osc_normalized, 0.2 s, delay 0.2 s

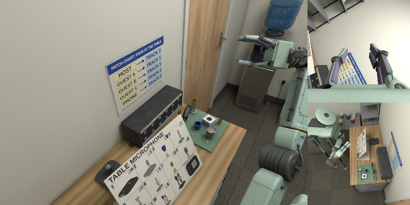R 521 -392 575, 58 78 21, 27 -43 86, 60. Base. Camera 266 166 828, 62 -45 -64, -62 -78 -6

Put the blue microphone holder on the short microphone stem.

[0.161, -0.022, -0.222, -0.120, 0.179, -0.055, -0.01, 0.000, 0.000, 0.000]
